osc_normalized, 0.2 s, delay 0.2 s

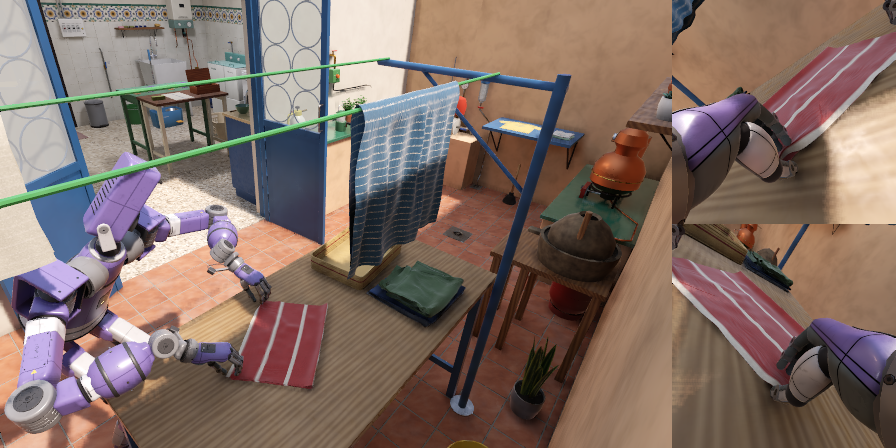R 584 -140 26, 26 13 -96, 85 44 29, 24, tips 15 27 125, 21 66 125, 4 67 126, -12 67 122. L 544 171 25, 28 -7 -96, -93 21 -29, 23, tips 15 -28 125, 21 -66 125, 4 -66 126, -13 -67 121. Base. Camera 1040 -853 995, -18 85 -50, 97 22 4

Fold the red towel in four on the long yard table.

[-0.012, -0.004, 0.141, -0.016, 0.037, -0.001, 0.44, 0.000, -0.009, -0.002, 0.000, 0.007, 0.000, 0.000, 0.012, 0.000, 0.000, 0.007, 0.000, -0.002, -0.011, 0.137, 0.008, 0.046, 0.005, 0.44, 0.000, 0.007, 0.000, 0.000, -0.007, 0.000, 0.000, -0.007, 0.000, 0.000, -0.012, 0.000, 0.000, 0.000, 0.000]
